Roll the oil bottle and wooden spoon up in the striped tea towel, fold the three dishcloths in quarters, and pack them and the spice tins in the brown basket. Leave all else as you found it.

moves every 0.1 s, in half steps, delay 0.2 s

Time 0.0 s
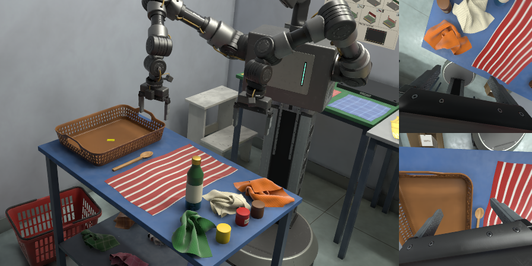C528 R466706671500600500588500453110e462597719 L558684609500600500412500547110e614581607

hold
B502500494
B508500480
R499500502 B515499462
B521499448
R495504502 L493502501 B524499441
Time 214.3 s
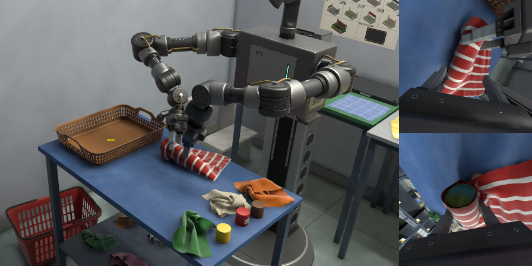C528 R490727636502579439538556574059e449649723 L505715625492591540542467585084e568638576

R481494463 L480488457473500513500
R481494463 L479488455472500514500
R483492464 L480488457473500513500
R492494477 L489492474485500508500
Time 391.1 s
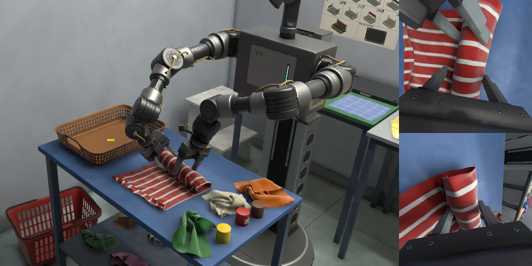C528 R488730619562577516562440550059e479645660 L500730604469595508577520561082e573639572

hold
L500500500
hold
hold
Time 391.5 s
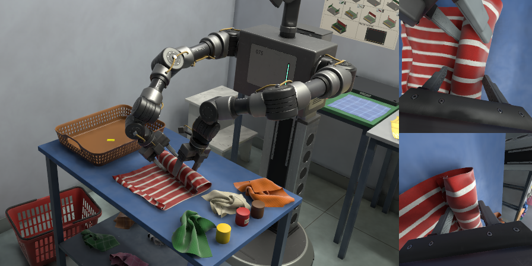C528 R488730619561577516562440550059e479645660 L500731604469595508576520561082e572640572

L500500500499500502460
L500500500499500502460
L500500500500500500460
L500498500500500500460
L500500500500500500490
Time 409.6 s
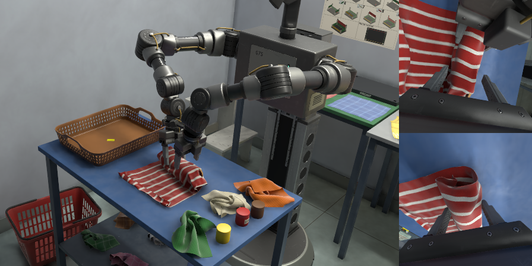C528 R491731622511596476578507562070e458637688 L502721606489596525578493563080e567626580

R506498506518498480500 L509496509487500516500
R505496503518498480500 L509500509487500516500
R505496503515498481500 L507500508488500514500
R505500503516496479500 L507500508488500514500
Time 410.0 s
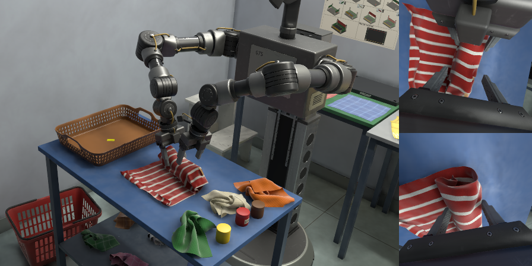C528 R492730623526596487578487562070e459637686 L504719608478596516577507563080e571622576

R505498503516496479500 L509500509487500516500
R503498504516498479500 L509500509487500516500
R504498505515498481500 L509502509490500515500
R504498505515496481500 L509502509490500515500
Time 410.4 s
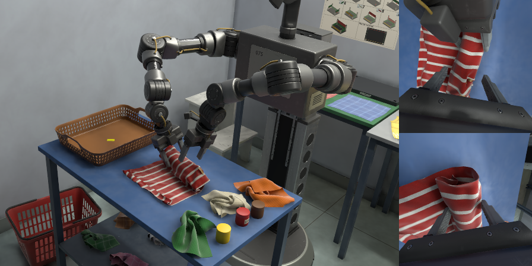C528 R493730623540592499574468559070e461639681 L505719610467594507576522561080e572621575

R505498503516496479500 L509502509488500514500
R505498503516498479500 L507502508487500516500
R505498503515498481500 L507502508488500514500e489496512
L506502506494500508500
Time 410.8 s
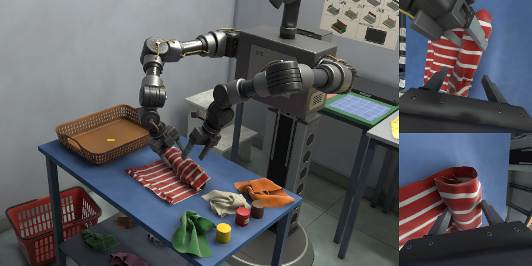C528 R494729624553584509568451554070e466641675 L507719611457590499573535559080e572621575

R502498501503498495500
hold
hold
R502498501498496499500
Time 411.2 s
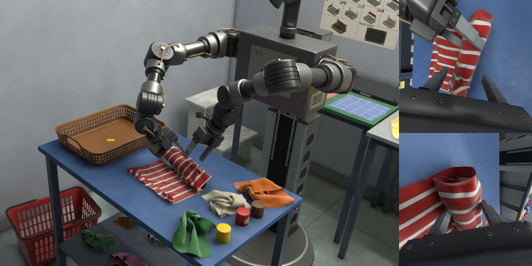C528 R494729624560578515564441550070e470643669 L508720612451587494570543557080e571621576

hold
hold
L500498500
hold
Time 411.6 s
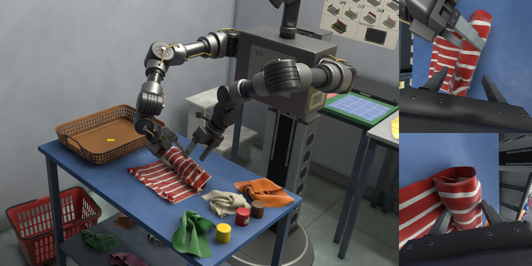C528 R494729624560578516564441550070e470643669 L508720612451587494570543557080e571621576

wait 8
L500502500499500502500
L495512497496500503500
L492524494496500503500
L489530492496502503500
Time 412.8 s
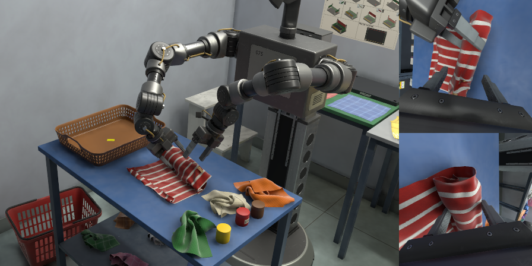C528 R494729624560578516564441550069e470643669 L508720612451587494570544557080e571621576

L491528491496502503500
L494516494496500503500
L498504499
hold
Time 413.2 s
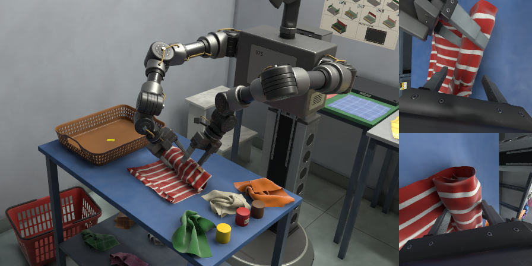C528 R494729624560578516563441550069e470643669 L506726610449586492569547555080e569627576

hold
hold
L498502499
L498506499
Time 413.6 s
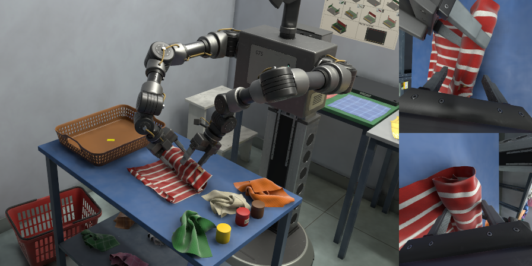C528 R495729624560578516563441550069e470643669 L505726610449585491569547555080e569627577

L496510498502500501500
L497510496
L497510496
L497508496
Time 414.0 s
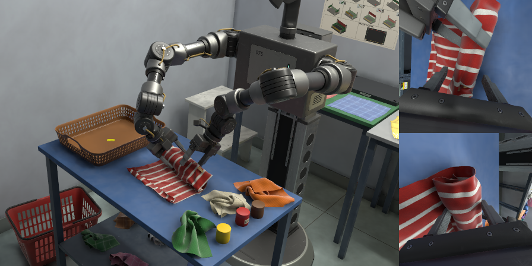C528 R494729624560578516563441550069e470643669 L505727610448585492569547555080e569628576

L496508498
L496510498
hold
hold
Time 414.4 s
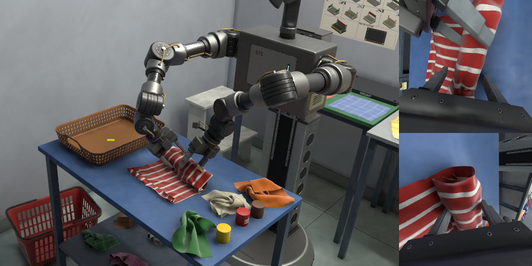C528 R494729624560578516563441550069e470643669 L504729609448585492569547555080e570630576

hold
hold
hold
hold
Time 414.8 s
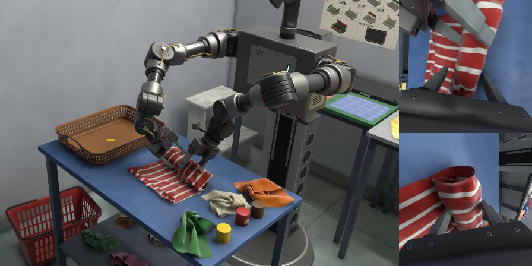C528 R495729624560578516563441551069e470643669 L504730609448585492569547555080e569631576

hold
L500498500500500500460
L500498500500500500460
L500500500500500500460
L500500500500500500460
L498498499500500500460
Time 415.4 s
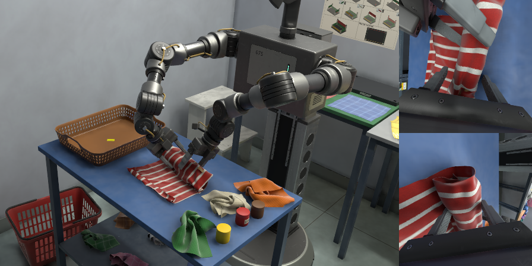C528 R495729624560578516563441551069e470643669 L504730609448585492569547555074e569631576

L498498499500500500490
L498498499500498500490
L498498499501498503490
hold
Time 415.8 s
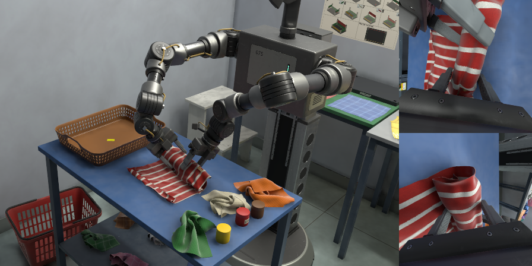C528 R494729624560578516564441550069e470643669 L504730609449586492569547555059e569631576

hold
hold
hold
R503498504498498499510
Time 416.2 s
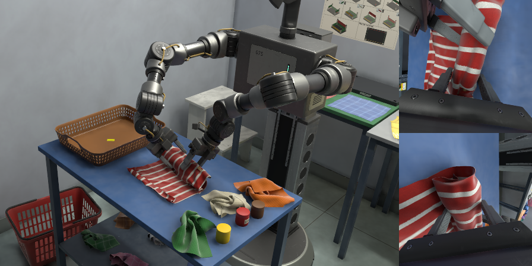C528 R494729624560578516563441550069e470643669 L504730609448585492569547555059e570631575

R504496505499498497509 L498498499500498500500
R504494505499498497500
R500492500497498501500
R497486496494498508500
